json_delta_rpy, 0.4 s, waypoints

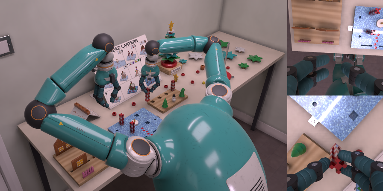R 467 -196 136, 5 4 -100, 71 70 7, 11, tips 0 -15 145, 12 13 147, -12 13 147. L 342 147 306, 0 0 -100, 0 -100 0, 17, tips 0 17 145, 12 -17 147, -12 -17 147. Base. Camera -364 642 937, 59 -57 -58, -69 -72 0

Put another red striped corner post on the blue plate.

{"right": {"position": {"x": -8.4, "y": 81.6, "z": -16.4}, "rotation": {"roll": 0.2, "pitch": 0.2, "yaw": 0.0}, "grip": 0.00, "thumb": {"thumb_x": 0.0, "thumb_y": 8.7, "thumb_z": -3.3}, "index": {"index_x": 0.0, "index_y": -5.7, "index_z": -2.1}, "middle": {"middle_x": 0.0, "middle_y": -5.9, "middle_z": -2.1}}, "left": {"position": {"x": -0.1, "y": 0.1, "z": 0.1}, "rotation": {"roll": -0.1, "pitch": 0.0, "yaw": 0.0}, "grip": 0.14, "thumb": {"thumb_x": 0.0, "thumb_y": 0.6, "thumb_z": 0.2}, "index": {"index_x": 0.0, "index_y": -0.3, "index_z": -0.4}, "middle": {"middle_x": 0.0, "middle_y": -0.3, "middle_z": -0.4}}, "base": {"forward": 0.0, "left": 0.2, "turn_left": 0.0}}
